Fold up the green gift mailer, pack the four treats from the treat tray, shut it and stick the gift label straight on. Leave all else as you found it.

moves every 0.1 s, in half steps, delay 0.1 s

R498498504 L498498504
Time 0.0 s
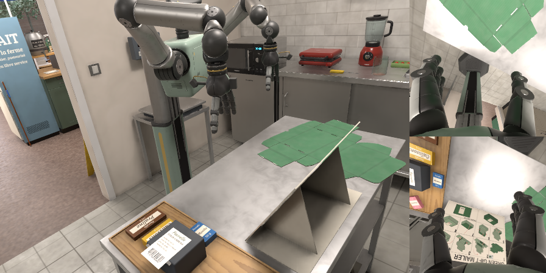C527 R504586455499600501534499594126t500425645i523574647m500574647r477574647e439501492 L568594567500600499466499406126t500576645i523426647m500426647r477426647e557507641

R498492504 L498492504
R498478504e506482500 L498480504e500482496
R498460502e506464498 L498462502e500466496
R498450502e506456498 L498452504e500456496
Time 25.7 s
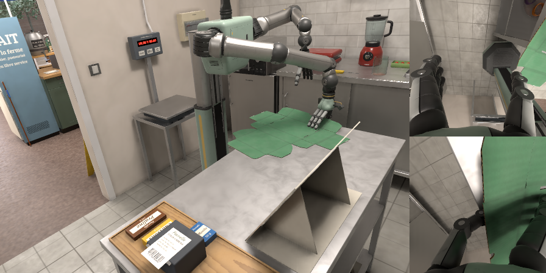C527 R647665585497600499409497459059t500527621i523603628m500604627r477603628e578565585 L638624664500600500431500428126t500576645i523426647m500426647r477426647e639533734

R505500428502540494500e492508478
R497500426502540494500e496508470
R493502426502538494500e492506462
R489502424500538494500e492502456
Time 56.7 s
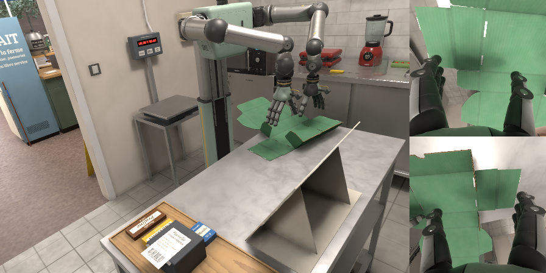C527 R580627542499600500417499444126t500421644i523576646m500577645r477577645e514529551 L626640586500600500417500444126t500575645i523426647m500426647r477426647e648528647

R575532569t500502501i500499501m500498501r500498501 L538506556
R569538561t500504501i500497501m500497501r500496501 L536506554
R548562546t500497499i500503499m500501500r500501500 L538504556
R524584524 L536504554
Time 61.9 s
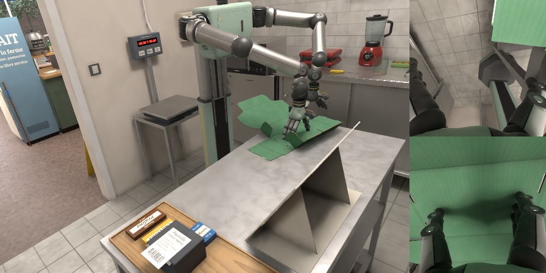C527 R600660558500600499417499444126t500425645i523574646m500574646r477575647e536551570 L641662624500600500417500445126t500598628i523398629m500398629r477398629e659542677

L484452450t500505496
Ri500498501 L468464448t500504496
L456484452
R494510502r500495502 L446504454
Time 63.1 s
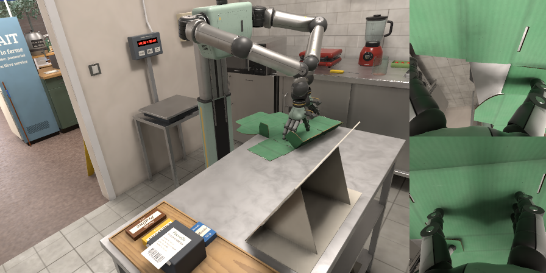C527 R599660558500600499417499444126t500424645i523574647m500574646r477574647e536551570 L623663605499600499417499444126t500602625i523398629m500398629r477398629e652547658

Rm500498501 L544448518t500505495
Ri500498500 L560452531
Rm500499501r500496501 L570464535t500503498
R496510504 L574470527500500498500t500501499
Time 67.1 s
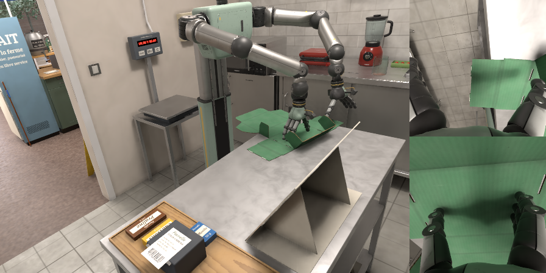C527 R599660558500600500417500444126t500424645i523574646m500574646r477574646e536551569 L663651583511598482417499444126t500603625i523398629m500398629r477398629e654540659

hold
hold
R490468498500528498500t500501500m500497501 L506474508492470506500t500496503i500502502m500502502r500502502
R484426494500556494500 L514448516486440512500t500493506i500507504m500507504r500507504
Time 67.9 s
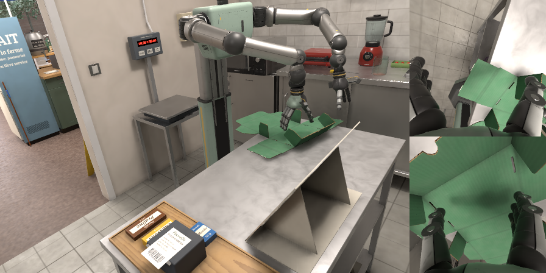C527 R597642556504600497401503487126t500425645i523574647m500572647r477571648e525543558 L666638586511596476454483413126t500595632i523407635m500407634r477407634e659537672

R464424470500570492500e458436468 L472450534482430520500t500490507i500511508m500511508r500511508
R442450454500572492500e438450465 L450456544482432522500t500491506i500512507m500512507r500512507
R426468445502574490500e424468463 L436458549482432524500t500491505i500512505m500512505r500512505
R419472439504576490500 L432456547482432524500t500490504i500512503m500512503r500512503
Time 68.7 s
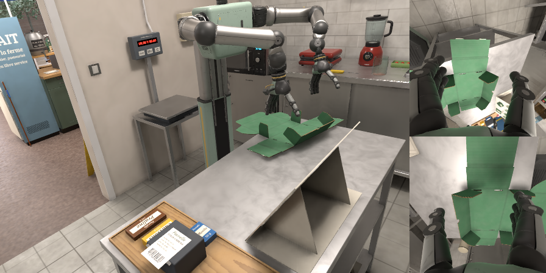C527 R572620535511599489451515586126t500425645i523574647m500574646r477573647e495528544 L644619602512591460563462432119t500572645i523435647m500435647r477435647e662536698

R540498456506578486500e532512508 L408492497482438532500t500492500i500511500m500511500r500511500
R544502458506580484500 L406496495482436532500t500490500i500511500m500511500r500511500
R550502466504578484500 L408506489484438532500t500489500i500511500m500511500r500511500
R556506480504572484500 L412518481484444530500t500490500i500511500m500511500r500511500
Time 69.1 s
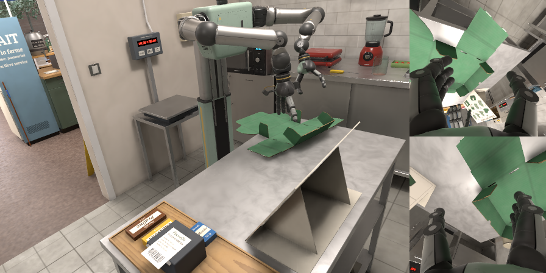C527 R581620525514598486510513599126t500425645i523574647m500574646r477573647e502532546 L624618601511587453593474474097t500563645i523449647m500449647r477449647e661539690

R572512497506568484500 L418532473486448530500t500490500i500511500m500511500r500511500
R586520513506564484500 L422542469486452530500t500490500i500512500m500512500r500512500
R596522521506562484500 L424546467484452532500t500489500i500512500m500512500r500512500
R594520521504558484500 L428544469486452530500t500489500i500505500m500505500r500505500
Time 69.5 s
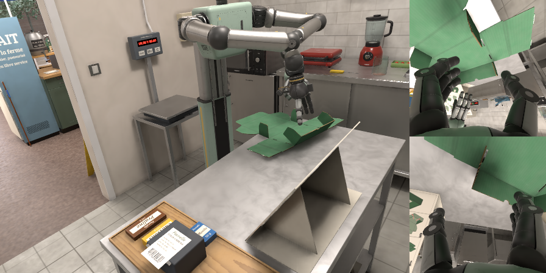C527 R596623524516597483553506585126t500425645i523574647m500574646r477573647e514537551 L608624595511585448599493509076t500554645i523460647m500460647r477460647e659547678

R590518519504556484500 L430542471486456528500t500489500i500505500m500505500r500505500e468554444
R580516517504552486500 L434538471486460524500t500489500
R554512516504538490500 L450526480490470518500t500490500
R522502508 L476508492t500498500r500501500
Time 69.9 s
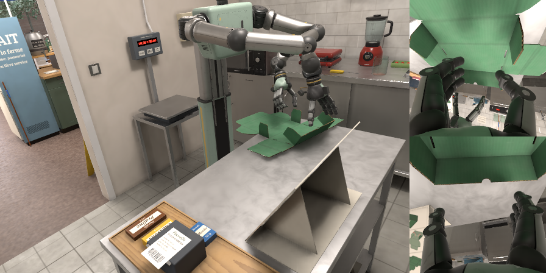C527 R616627528518596480583496555126t500425645i523574647m500574646r477573647e535542566 L594634588511582443590516541057t500542645i523467647m500467647r477467647e652560667

R500498500498502498500 L494500500498498502500t500492498i500506499m500506499r500506499
L496498500500500500500t500498500i500501500m500501500r500501500
Lt500495500
Li500498500
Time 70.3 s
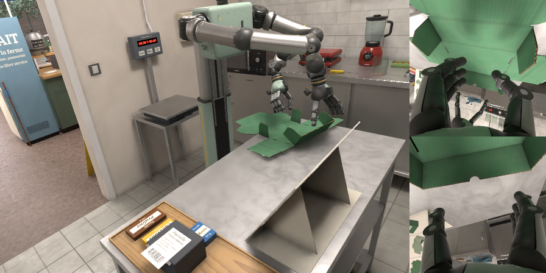C527 R620628528519596479587494549126t500425645i523574647m500574646r477573647e539543570 L591636587511581443587520546047t500535645i523471647m500471647r477471647e650563665

hold
hold
R494496504
R490496504 L496498502
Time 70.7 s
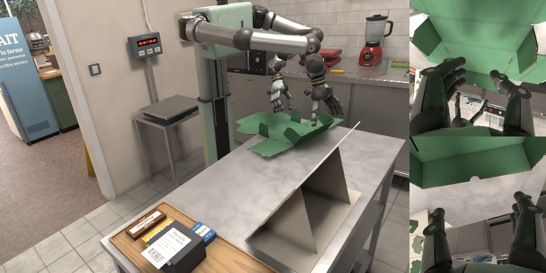C527 R620628528519596478587494549126t500425645i523574647m500574646r477573647e539543570 L592636587511581443587520546046t500533645i523469647m500470647r477470647e650562665

R490496504
hold
hold
hold
L494542504
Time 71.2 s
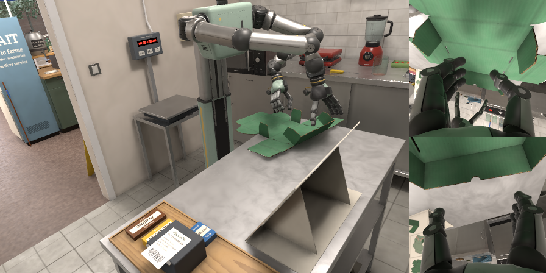C527 R619628529519596478587494549126t500425645i523574647m500574646r477573647e537543568 L591636587511581443587520546045t500533645i523469647m500470647r477470647e650562665

L490584506e496526520
R494498502 L492596510e494522512
L494582506e492516500
L494566506492502496500e492510490
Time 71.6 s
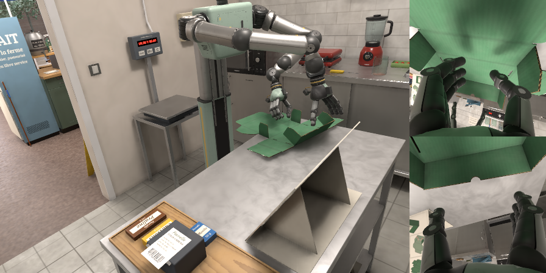C527 R619628529519596478587494550126t500425645i523574647m500574646r477573647e537543568 L591649588512581443587520546045t500533645i523469647m500470647r477469647e649567668

L494542506486502492500
L498520506490500494500
Lt500501500
hold
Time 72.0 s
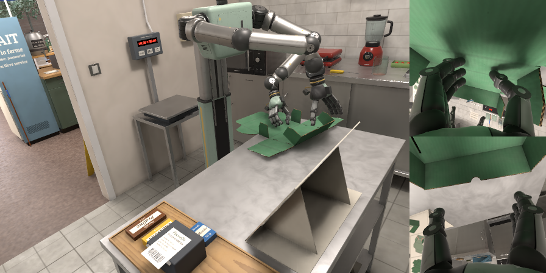C527 R619627529519596478587494549126t500425645i523574647m500574646r477573647e537543568 L590657589515577438587520545044t500531645i523469646m500470647r477469647e648567665

Lt500502500
hold
L496514504t500503501i500501502
hold
Lt500503501i500501502
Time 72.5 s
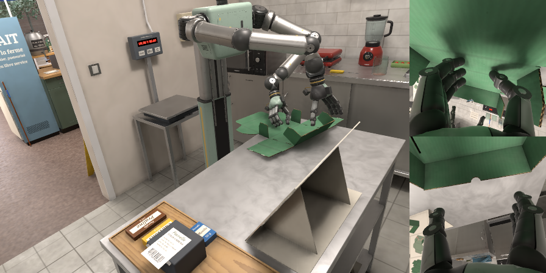C527 R619628529519596478587494549126t500425645i523574647m500574646r477573647e537543568 L590657589514577438587520544045t500532645i523469646m500470647r477469647e648567665

L498514504t500503501
hold
L498514504t500503501
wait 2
R498508500 Lt500504501
R500520498500502500500
R500528496
R502526496
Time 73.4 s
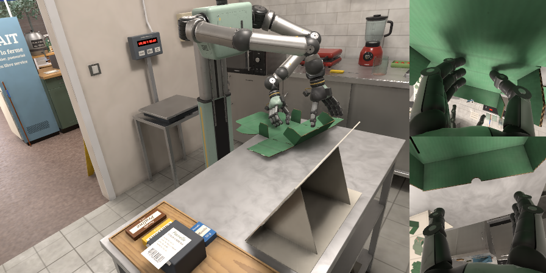C527 R619631528519596479587494549126t500425645i523574647m500574646r477573647e540545571 L590657589514577438587520544045t500532645i523470646m500470647r477469647e648567666

R500524496
R500528498500502500500 Li500499502
R500528498
R502528500498500498500e520518536 Lt500504501e494504494
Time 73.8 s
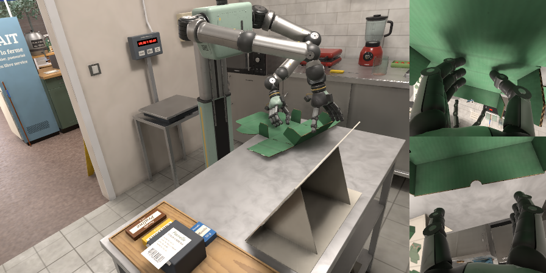C527 R620637527518596479588494548126t500425645i523574647m500574646r477573647e547549581 L590657589514577438587520544045t500532645i523470647m500470647r477469647e648568666

R500538498e506522524
R496544500e498524516 L498514502i500499501
R476548510504498506500e486512484
R470524516504494506500e470488448
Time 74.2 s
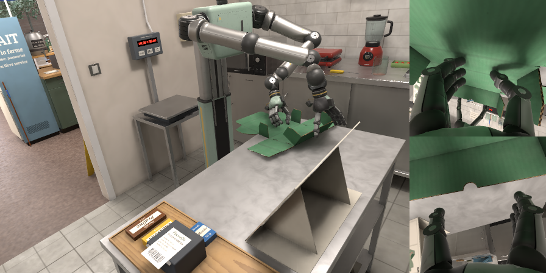C527 R623642527522595477587492548126t500425645i523574647m500574646r477573647e548551584 L590657589514577438587521544046t500533645i523469647m500470647r477469647e648567665

R476492514502490502500e461468434
R484468518504488496500 Li500499500
R476462532508484494500
R474454540512480492500
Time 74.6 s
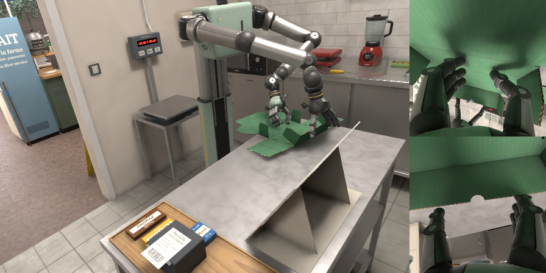C527 R618643530521596481584493553126t500425645i523574647m500574646r477573647e539545571 L590657589514577438587520545046t500533645i523469647m500470647r477469647e648567665

R470454546518476492500
R470458552524472492500
R470464554526472492500
R470472552528472494500i500500499
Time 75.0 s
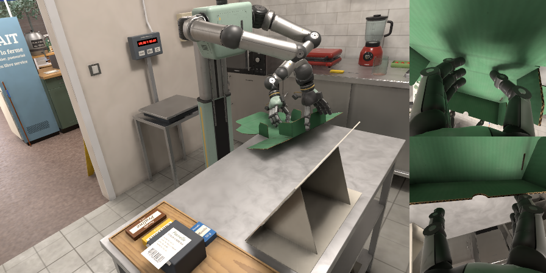C527 R612632541530595499572479566126t500425645i523574647m500574646r477573647e520536554 L590657589514577438587520545045t500533645i523469647m500470647r477469647e648567665

R472478552530472498500
R474484554528472502500
R474488554524474506500
R472490554520478510500
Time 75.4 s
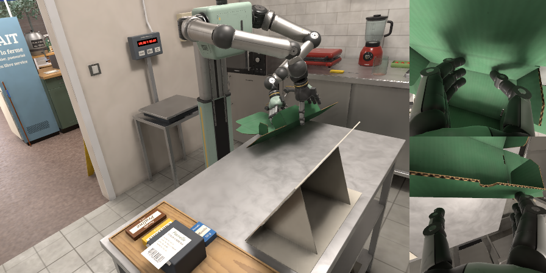C527 R606628553529593524557463573126t500425645i523575646m500574646r477573647e517535552 L590657589514577438587520545045t500533645i523469646m500470647r477469647e648567665

R466488556514484514500i500499501e514482506 Li500500501
R462488556506492518500
R464488548500500520500
R468488538496506520500i500498501
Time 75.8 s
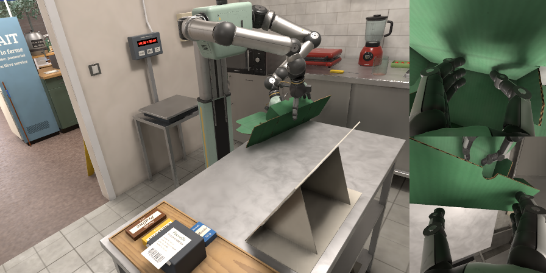C527 R599625565516593533555463575126t500425645i523575646m500574646r477573647e518532553 L590657589514577438587520545046t500533645i523469647m500470647r477469647e648567665

R470488534494506520500i500498501
R472490532494506518500
R474494522494506512500t500500499i500498501
R472494512496506510500
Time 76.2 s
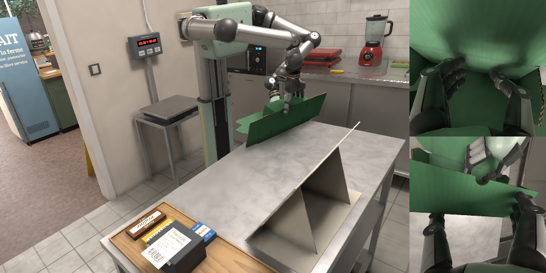C527 R594623571506595530562473574126t500425645i523575646m500574646r477573647e519530553 L590657589514577438587520545045t500533645i523469647m500470647r477469647e648567665

R470496508496508510500t500499499i500498501
R476496508496506508500
R484498504498504504500
Rt500498500
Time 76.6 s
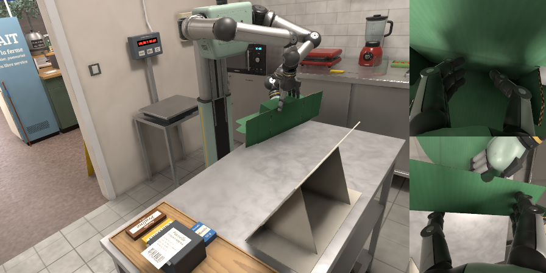C527 R589622574501596526567480571126t500425645i523574647m500574646r477573647e518529553 L590657589514577438587520545045t500533645i523469647m500470647r477469647e648567665

hold
hold
R498504502504498504500
R496506502510498508500
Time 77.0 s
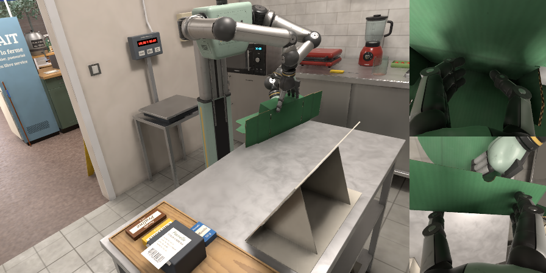C527 R588622574500596527568480571126t500423645i523574647m500574646r477573647e518529553 L590657589514577438587520545045t500533645i523469647m500470647r477469647e648567665

R496508504512498510500t500501500e528500518
R496508504512498510500e530498520
R496504502508498506500
R498504502t500501500i500500499 Lt500504500
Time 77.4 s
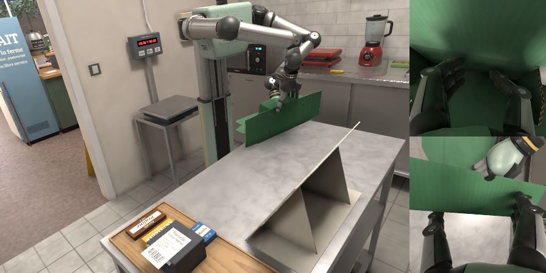C527 R587623574494593535568478570126t500423645i523573647m500575646r477575646e522529555 L590657589514577438587520545046t500533645i523469647m500470647r477469647e648567665

hold
R498504502498500502500t500502500
Ri500501500r500498501
R498506504m500499501r500497501
R498510504 Lt500503501
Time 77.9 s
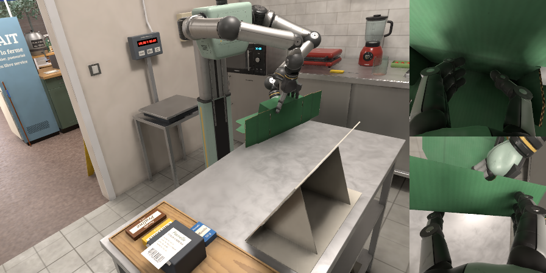C527 R587623574494593536568478570126t500425644i523574646m500575646r477576646e523529555 L590657589514577438587520544046t500533645i523469646m500470647r477469647e648567665

R498510504m500498501r500496501
R498510504
R498512504t500500501r500495502 Lt500502501
Rm500498501 Li500499501
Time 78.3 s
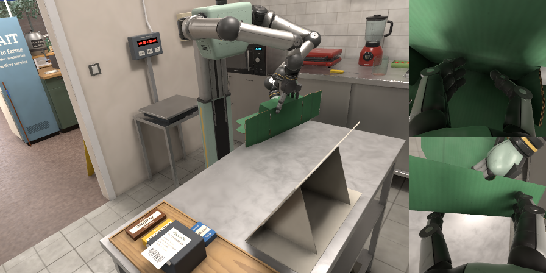C527 R587624574495593536567477570126t500425644i523574646m500575646r477576645e522529555 L590657589514577438587520545046t500533645i523469646m500470647r477469647e648567665

Rr500494503
Rm500497501 Li500499501
Rr500493503
Rr500492503
Rr500492504 L500500500500500500500
R498512504 Lt500502501i500499501e498520524
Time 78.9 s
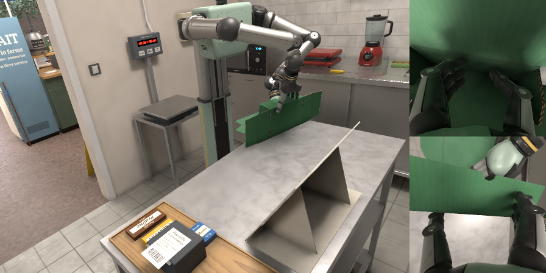C527 R588624574495593536567476570126t500424645i523574646m500574647r477576645e522529555 L590657589514577438587520545046t500533645i523469647m500470647r477469647e648567666

Rr500491504 L498500498500500498500e492542544
R496512506 Lt500500501e488548554
Rr500490504 Lt500499500i500500499e486546554
Rr500490504 Le482546554
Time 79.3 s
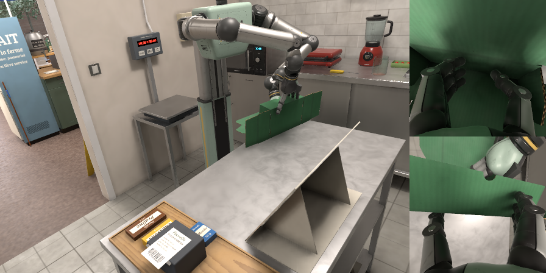C527 R588624574496593537567475570126t500424645i523574646m500574647r477576646e521529555 L590657589515577438587519545047t500534646i523469647m500470647r477469647e646576676

Rr500489504 L498500502e478546552
R496514506 Lt500499499e474544552
Rm500497501r500488504 Le472542548
Le470542546
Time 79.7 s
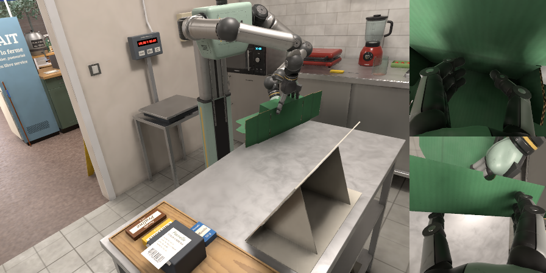C527 R588624574496593537567475570126t500424645i523574646m500574647r477576646e521530555 L590657589515577438587519545046t500533645i523469646m500470647r477469647e641586687

Le466542546
Rt500500499r500487505 L498498498i500501500e462540542
Le458538540
Rr500487505 L500500500498500500500e454538540
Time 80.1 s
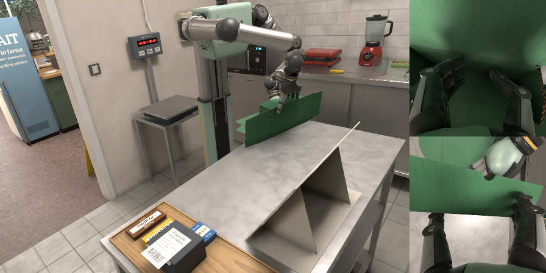C527 R588624574496593537567475570126t500424645i523574646m500574647r477576646e521530554 L590657589515577438587519545046t500533645i523469646m500470647r477469647e635593694

Rr500486505 Le450536540
R494514506m500498500 Le446536536
Rr500485505 L498498500e442536534
L498498500e436536533
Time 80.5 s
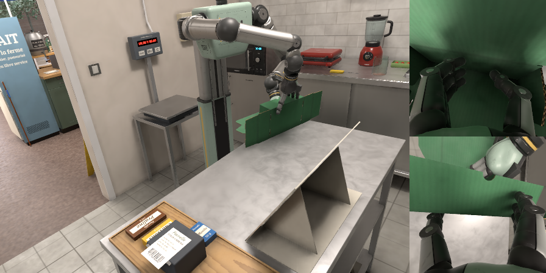C527 R588624574497593537567475570126t500424644i523574646m500573647r477576646e521530554 L590657589514577438587519544046t500533645i523469646m500470647r477469647e621602705

Rt500500501m500499501 Le432532531
Rr500484506 Le428530527
Rm500500501 Le422528525
L500498500e418526521
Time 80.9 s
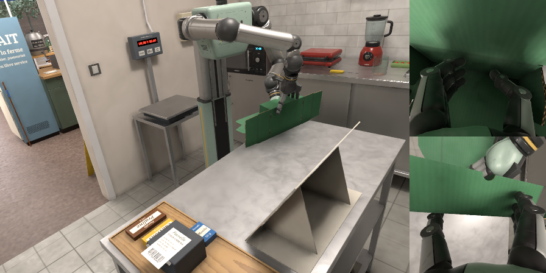C527 R588624574497593537567475570126t500424645i523574646m500573647r477576646e521530554 L590657589514577438588520544046t500533645i523469646m500470647r477469647e606609712

Rr500483505 Le414524517
R496514506 Le412520511
Rt500501500r500482506 L500500500e410516507
Le406512501
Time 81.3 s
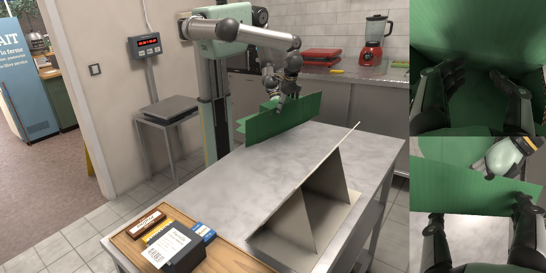C527 R588624574497593537567475570126t500424645i523574646m500573647r477575646e521530554 L590657589514577438587520544046t500533645i523469646m500470647r477469647e586613715

Rm500501499r500482506 L500496502t500502500i500498500m500498500r500498500e412508499
L496482510500498496500t500505500i500495500m500494500r500494500e452502504
Rr500481506 L494470520498496492500t500507500i500493500m500493500r500493500e494496512
L492470534496494484500e504494518
